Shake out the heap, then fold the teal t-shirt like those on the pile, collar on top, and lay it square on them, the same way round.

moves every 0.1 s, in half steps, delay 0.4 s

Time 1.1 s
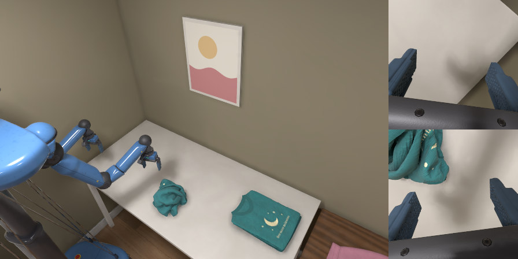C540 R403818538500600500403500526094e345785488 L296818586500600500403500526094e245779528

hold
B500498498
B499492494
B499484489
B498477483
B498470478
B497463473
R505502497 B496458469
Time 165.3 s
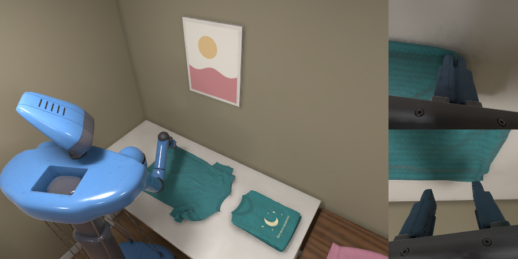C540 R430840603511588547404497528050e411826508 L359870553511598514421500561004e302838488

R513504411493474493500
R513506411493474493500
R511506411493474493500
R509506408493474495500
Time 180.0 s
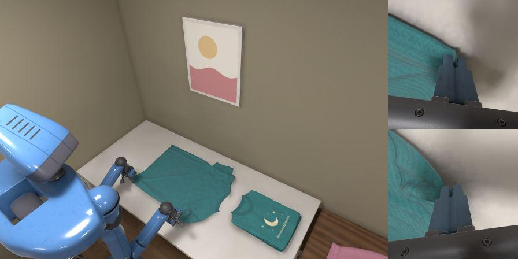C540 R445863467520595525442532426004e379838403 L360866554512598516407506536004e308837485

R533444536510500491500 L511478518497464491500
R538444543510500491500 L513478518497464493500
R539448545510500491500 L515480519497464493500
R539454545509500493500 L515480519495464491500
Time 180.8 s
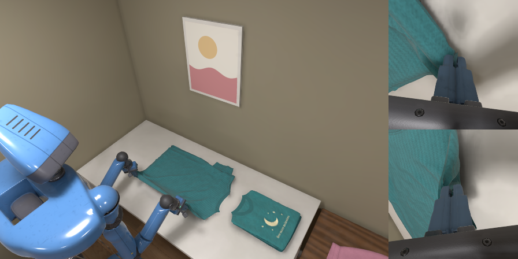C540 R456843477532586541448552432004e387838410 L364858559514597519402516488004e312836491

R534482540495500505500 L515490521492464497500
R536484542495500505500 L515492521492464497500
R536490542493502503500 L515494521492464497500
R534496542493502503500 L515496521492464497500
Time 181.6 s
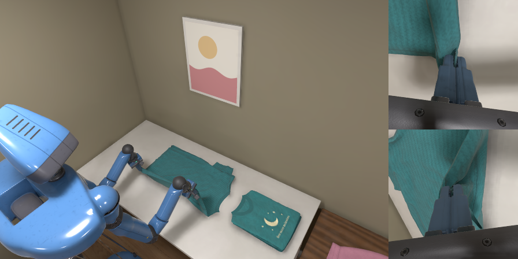C540 R472833496529588537446547430004e409832431 L371853569510598515427518434004e321831502

R537524547491500507500 L513510520492462501500
R535526544491500507500 L513512520492462501500
R532528542493500505500 L513514518494464501500
R530532537493500503500 L514514516494464501500
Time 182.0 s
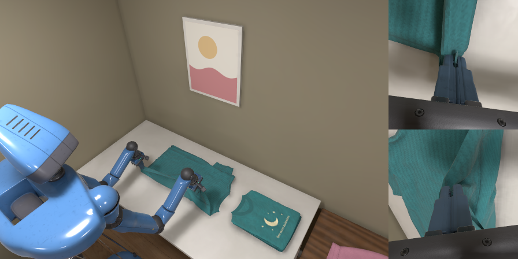C540 R480835507524592531444539427004e418825440 L374855573507599510448512415004e325827508

R529540535493500503500 L512516516496464501500
R529546533 L510518516496466501500
R527554531498502502500 L510520514495466503500
R525562531498502502500 L510520514495466503500
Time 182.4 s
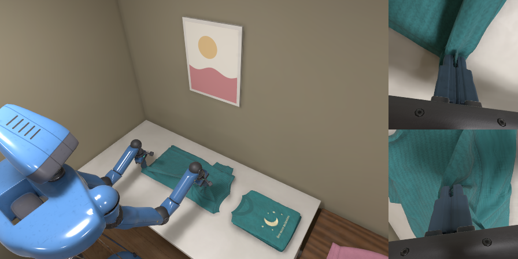C540 R487841517519595524442531425004e425818449 L378858577504600506474506404004e329823513

R522564528496500501500 L508522511498468502500
R518562523 L506522511498470502500
R514548516498500502500 L505518509498478502500
R509532508 L503510505500486500500
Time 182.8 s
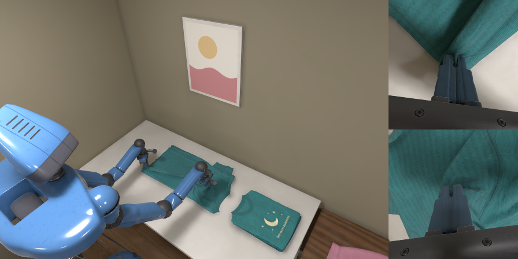C540 R493851523516596521441527424004e429811454 L380861580502600503497503400004e332820517

R506516503 L500504502500492500500
hold
hold
hold
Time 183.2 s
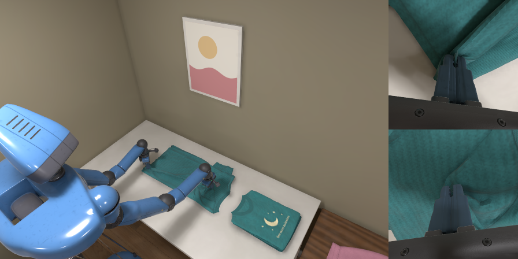C540 R497864529515597519441524423004e433804459 L382866583500600500518500402004e334817519

hold
hold
hold
hold
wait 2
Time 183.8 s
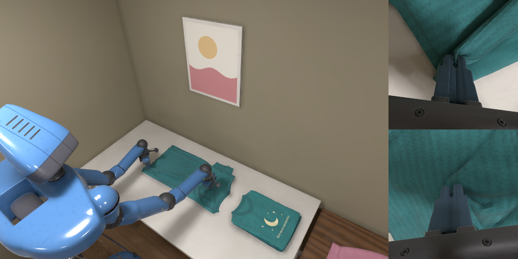C540 R497866529515597519440524423004e434802460 L382867583500600500522500402004e334817520

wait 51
R494488497 L498496498502504500500
R489474492500500498500 L497490493502512500500
R480456487503500496500 L494484489502520498500
R468442483505500497500 L490478486504528499500
R461436475505500497500 L488478484504532499500
R458436471505498497500 L489478480504534499500
R457444468505498497500 L487482478506536499500
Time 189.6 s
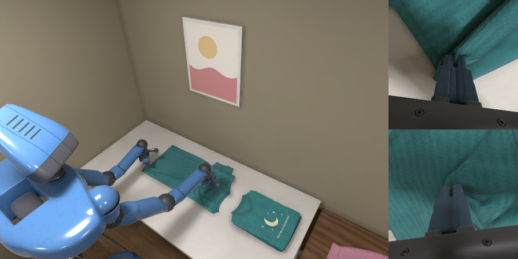C540 R496863529515597519441524423004e433805459 L382866582500600501517501402004e334818519

R455452464505500497500 L486484477507536497500
R454458460505500495500 L484486477507534497500
R451462455507500495500 L482486475508534499500
R447466451509500495500 L480488472508534499500
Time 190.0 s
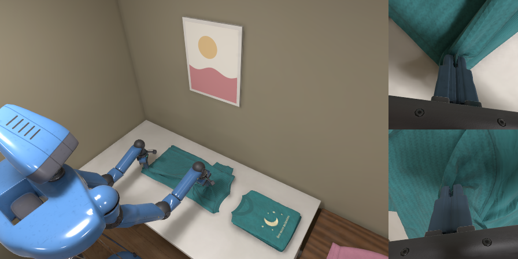C540 R490852525518596522441529424004e426814453 L380862580502600503497503400004e331821515

R448470449509500493500 L479490470509534497500
R448476447509500493500 L479492470509532497500
R450484447509500493500 L478494472508532499500
R454494448507500493500 L480500472508532501500
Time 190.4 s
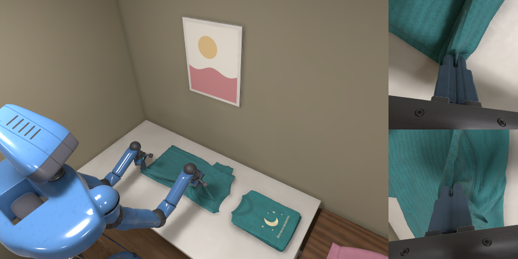C540 R479840515522594527443535426004e419822446 L376858574505599509468510406004e327826509

R458500450507500495500 L480504474508532501500
R459506453507500495500 L482508475508532501500
R461512453507500495500 L482512475508532503500
R465518456507498495500 L482514477506530503500
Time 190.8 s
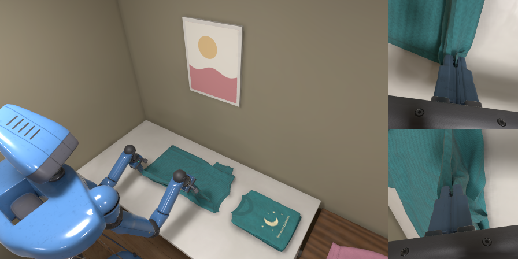C540 R468835504527590534445543429004e410830436 L372856567510599513446516418004e321831502

R470520463505500495500 L483516479506526503500
R478518472505500497500 L488514484504520503500
R487514482 L493510491504514501500
R493508491 L496504497
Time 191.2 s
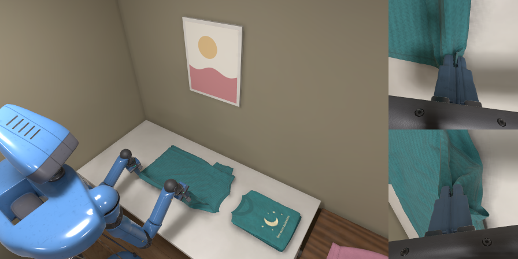C540 R459837493530587539447549431004e399836424 L367858562512598517427520435004e316834495

hold
hold
hold
hold
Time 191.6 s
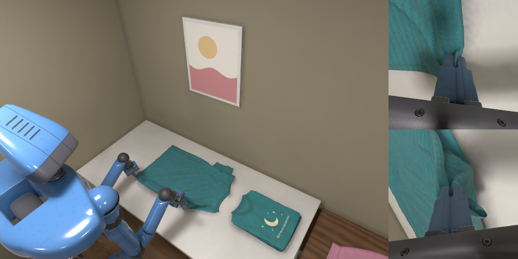C540 R454840487532585542449553432004e391838415 L365861558513597518418521447004e312836490

hold
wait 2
R496508489 L498502498500504500500
R490518476 L495504495500508502500
R482530463498500500500 L491506490502512502500
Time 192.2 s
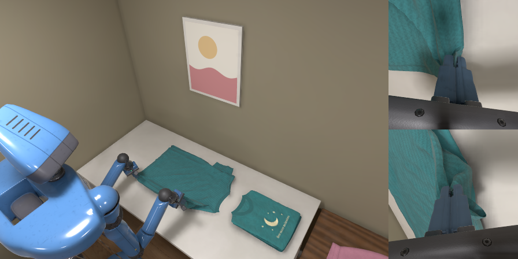C540 R453841486532585542448553432004e391838414 L365861558513597518417521448004e312836490

R476540451498500502500 L490508488502516502500
R474548449495500505500 L490512488501520504500
R473552453493500507500 L490512488501520504500
R476550462491500507500 L492512489501518504500
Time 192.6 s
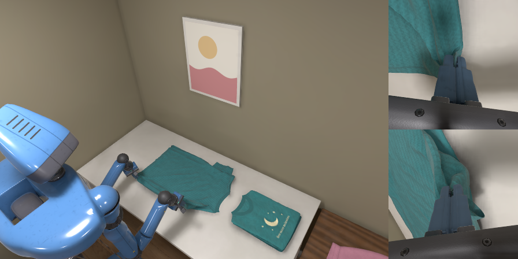C540 R452844483532585541448552432004e388838412 L364862558513598518415520451004e311836489

R479546468489500506500 L493510493501516504500
R486536477491500507500 L495508495502512502500
R490524486495500505500 L495506495500508502500
hold
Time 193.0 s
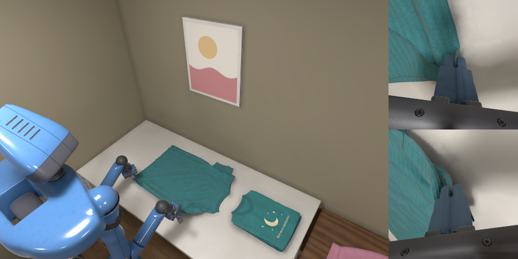C540 R446854473529588538447547430004e379838402 L362864555513598517409519464004e309837486

R498502498498500500500
hold
hold
hold
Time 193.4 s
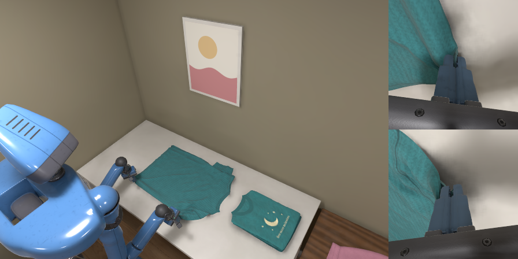C540 R443861468525591533445541428004e375837398 L361866554513598516406517471004e308837485

hold
R503494505 L502496502500498500500
R507486509 L503494505500494500500
R512478516502500500500 L505492507498488498500
R518470523 L509488510499484496500
R523468530502502498500 L510486514499482496500
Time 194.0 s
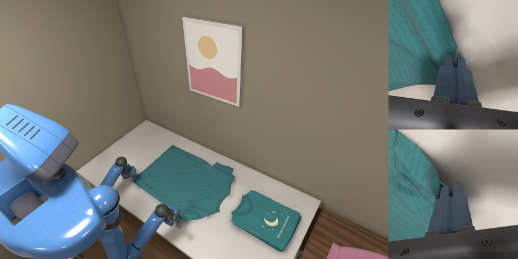C540 R443861468525591532445541427004e375837398 L361866554512598516406517471004e308837485

R528468537 L512486516498480498500
R530472539 L512488516496480497500
R532474542 L515488519496478497500
R537478549497500504500 L515488521494476499500
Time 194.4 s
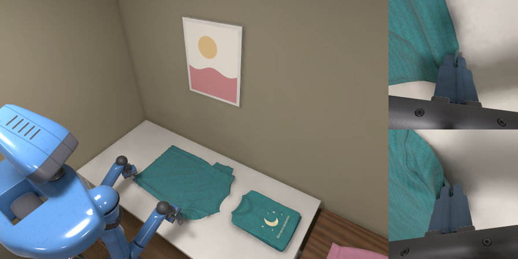C540 R446857472525591533445542428004e379838402 L362864555513598516409518463004e309837487

R540480553495500505500 L517490521494476501500
R541482556493500505500 L518492523494476501500
R543484558493500505500 L520492526492474501500
R545490558493500505500 L518494527492474501500
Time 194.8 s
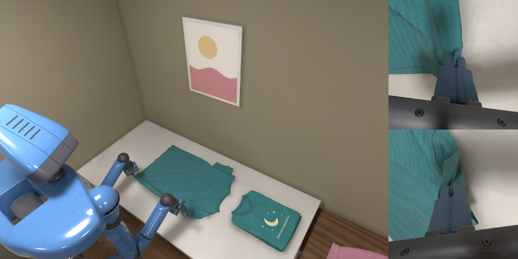C540 R452851480526591533444542428004e389838412 L365861559512598516416519449004e313835491

R543498556493500505500 L518498525492474501500
R541508557493500505500 L518502523494474501500
R541514557493500505500 L518504523493474503500
R541518556493500507500 L518506523493474503500
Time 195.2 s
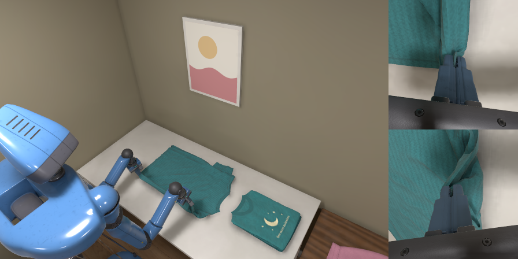C540 R462847493522593529443536426004e402835426 L369860564509599513427515433004e318833498

R542522554493500505500 L516508523493476503500
R539526549493500505500 L516510523493476503500
R535528546495500503500 L515512521494478501500
R532532542495500503500 L515514519496480501500
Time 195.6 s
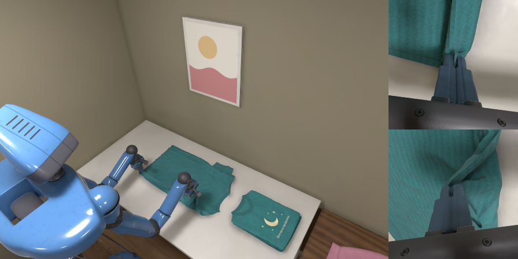C540 R471848505518596523441529424004e413828439 L373860569505600508442510419004e324829505

R528538539495500503500 L513516518498480502500
R525540534495500503500 L514516516498482502500
R522540528 L512516516498484502500
R515532521498500502500 L508514511498488502500
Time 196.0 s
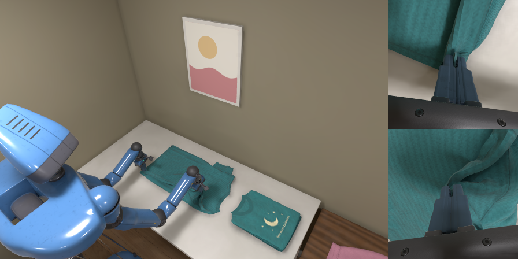C540 R480854517514597518440523423004e421820448 L377862574502600503457504410004e328825511

R510522514 L505508507498492502500
R505510505
L500500500500498500500
hold
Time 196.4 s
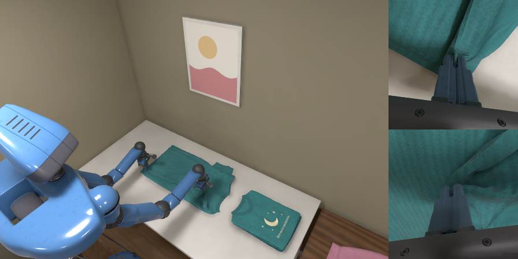C540 R485862524511598515440519422004e427812456 L379866578501600501468502405004e331821515

hold
hold
hold
R495494495 L497496495500502500500
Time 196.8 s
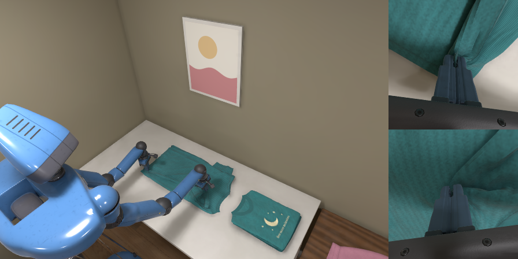C540 R487866526510598514440518422004e428809457 L380867579500600500473500404004e332820516

R491486490 L495492491502504498500
R486478484500498498500 L492488487502508498500
R482472475 L487486482502512498500
R477470470502500498500 L483484479503514496500
R475472466502500498500 L482486475503514496500
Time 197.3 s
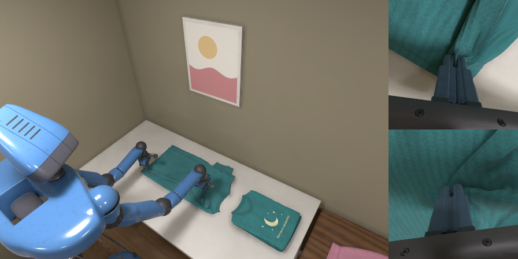C540 R487866526510598514440518422004e428810457 L380867579500600500473500404004e332820516

R470474461502500498500 L479488470505514497500
R467476456502500498500 L475488467507516497500
R470480461503500496500 L477492470509516497500
R477486470 L484494477507512497500
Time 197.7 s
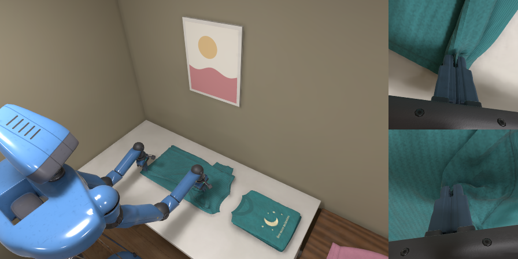C540 R484861522512598515440519422004e424816452 L378865576501600502466502406004e329824512

R491498490 L495500493502502498500
R507510509498500502500 L505506509496492501500
R517518521497500504500 L511512518493488503500
R520524526497500504500 L515514519495488503500
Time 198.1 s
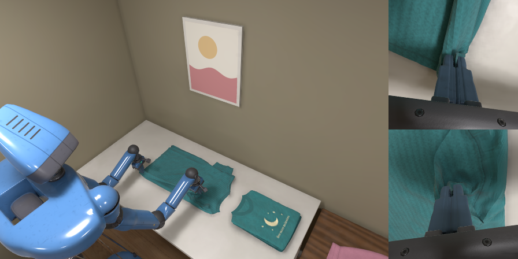C540 R477855513514597518441522423004e418823445 L373862570505600506456508411004e323829505

R518526523495500503500 L515512517495488503500
R513526518493500505500 L512512514495488503500
R512528516493500505500 L508512511495488503500
R512528514495500503500 L506514511495488503500
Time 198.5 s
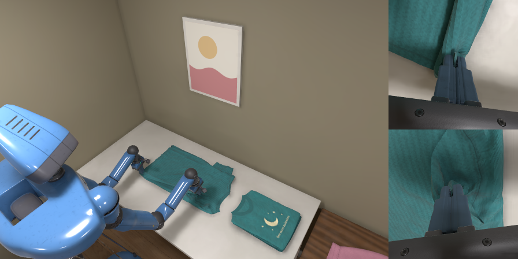C540 R476855512514598517441522422004e418823445 L373863569505600506456508411004e324829505

R508524511496500501500 L507510509498490502500
R505516507498500502500 L503506505498494502500
R502506502 L502502502
hold
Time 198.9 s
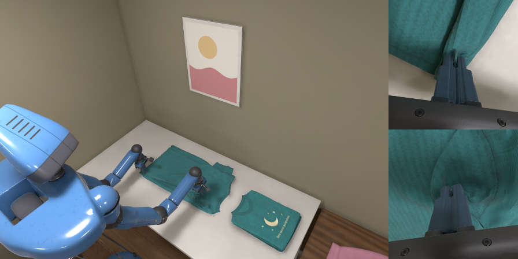C540 R480862517510599512440516422004e422818451 L376866572501600502465502406004e327826510

hold
R500500500
hold
hold
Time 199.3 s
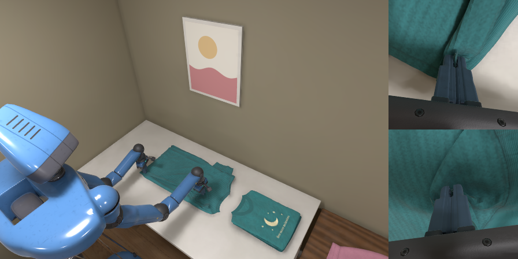C540 R481866519508599511440514421004e424816453 L377868574500600500470500405004e329824512

hold
hold
hold
hold
hold
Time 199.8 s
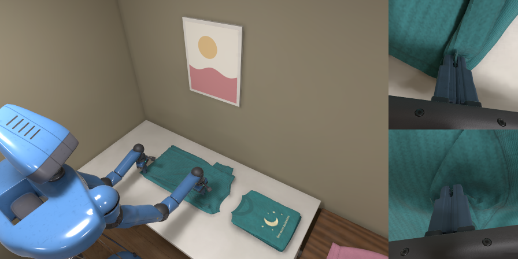C540 R481866519509599511440514421004e424816453 L377868574500600500470500405004e329824512

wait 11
R507500507 L503500505
R512502516 L507502509
R515502521 L508502511
R515502521 L509502510
L505500507
hold
hold
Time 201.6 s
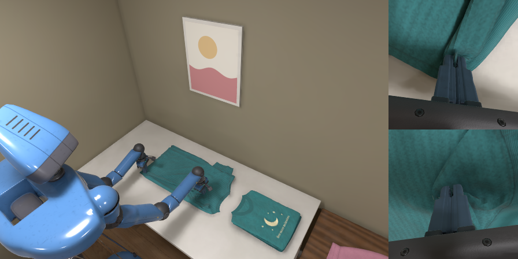C540 R483867521508599511440514421004e425814454 L377868575500600500470500405004e330823513

hold
R502500500
hold
hold
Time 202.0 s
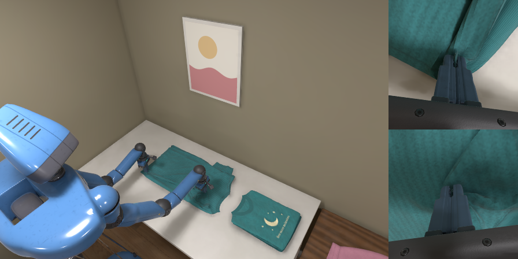C540 R485867524508599511440514421004e427811457 L379868577500600500470500405004e331822514

hold
hold
hold
hold
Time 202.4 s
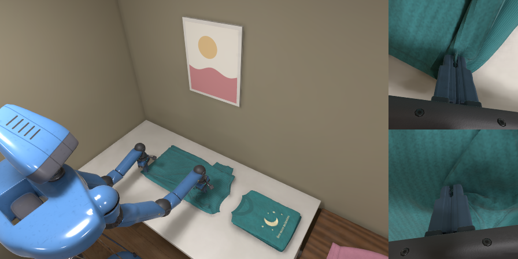C540 R485867523508599511440514421004e427811457 L379868576500600500470500405004e330822514

hold
hold
R498500500500500500524 L500500500500500500524
hold
R500500500
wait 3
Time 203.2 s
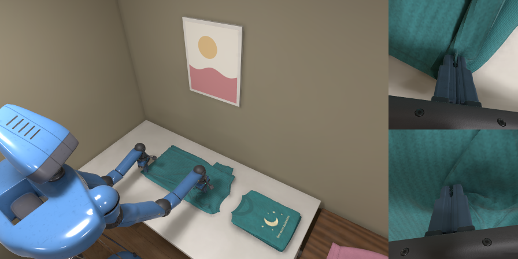C540 R485867524509599511440514421004e427811457 L379869576500600500469500405004e330822514

hold
hold
hold
L500500500
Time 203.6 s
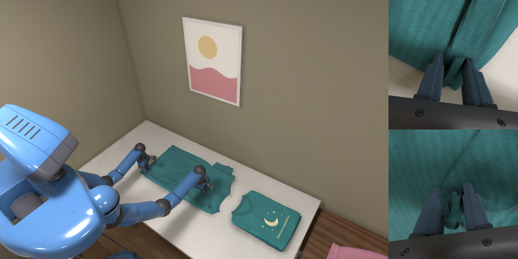C540 R485867524508599511440514421028e427811457 L379869576500600500470500405028e330822514

R502498500
R502498502 L502500502
R504500503 L504500503
R503500505 L503500505
R507498509 L507498509
R513494518 L513494518
R516492523 L518490523
R518488523 L518488523502504498500
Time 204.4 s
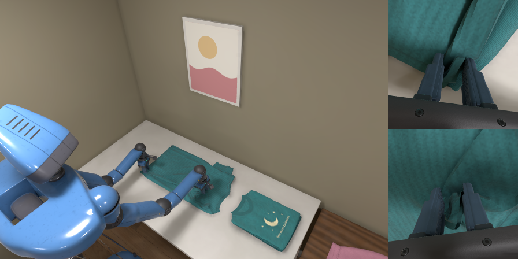C540 R485867524509599511440514421028e428810457 L379869577500600500470500405028e331822514

R517478521502500498500 L516478523507508495500
R515462519505500497500 L515464521509512493500
R512450516505500495500 L513450518511516492500
R510440514505500497500 L510440514511516492500
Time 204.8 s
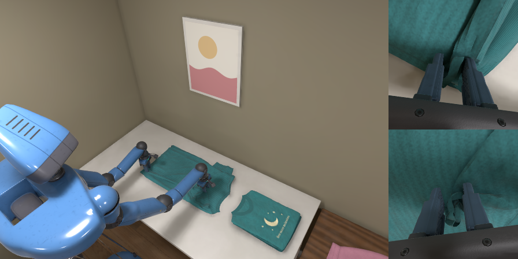C540 R488866527508599511440514421028e431805461 L382868580500600500470500405028e333819517

R507444509505500497500 L507444509509514493500
R505456507 L505458507507510497500
R503474505502500498500 L503474505504506499500
R502488502 L502488500
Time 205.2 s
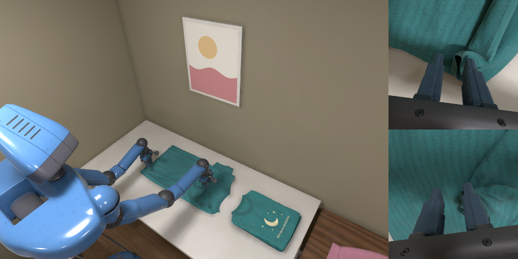C540 R491859532511599513440517422028e433800463 L385860585505600506461507408028e335817519

hold
hold
L500500500
hold
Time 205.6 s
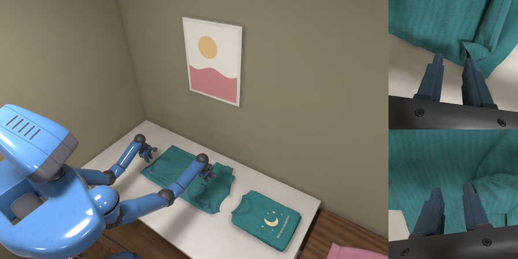C540 R492849534512598516441520422028e433799464 L386851587508599511455514412028e335817520

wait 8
B501500500
B504500500
B509500500
B514500500
B518500500
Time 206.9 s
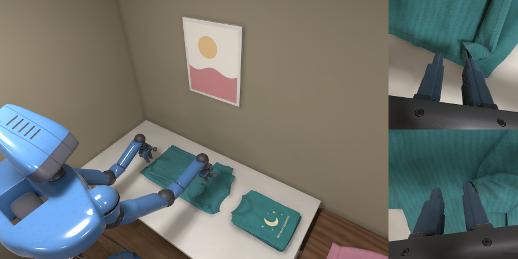C540 R492849534512598516441520422028e433800464 L386851587509599511454514412028e335817520

B521500500
B525500500
B527500500
B529500500
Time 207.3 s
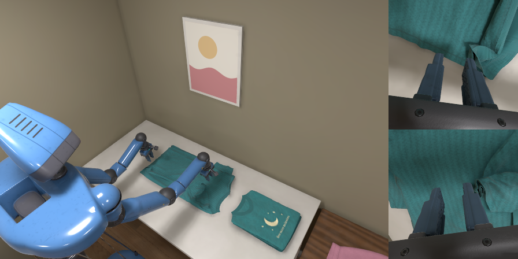C540 R494849536513598516441521422028e435800467 L388850589509599511455514412028e337817522

B529500500
B529500500
B529500500
B528500500
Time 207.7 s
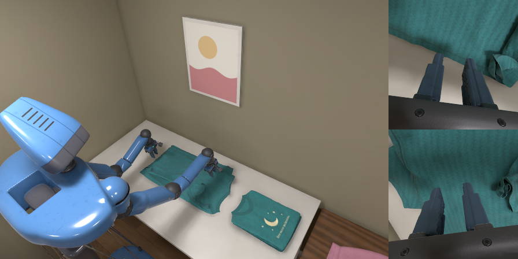C540 R502849546513598516441520422028e442800475 L396851599509599511454514412028e344817531

B525500500
B521500500
B518500500
B515500500
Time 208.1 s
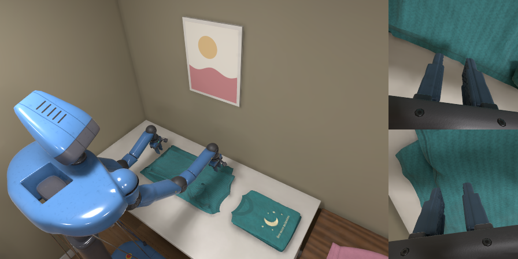C540 R510849556512598516441520422028e450800485 L404851610509599511454514412028e351817541

B510500500
B505500500
hold
hold
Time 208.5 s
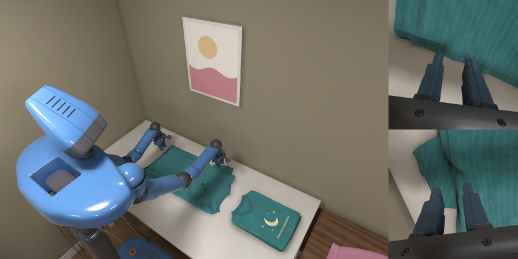C540 R516849564512598516441520422028e456799493 L409851617508599511454514412028e357817549

hold
hold
hold
hold
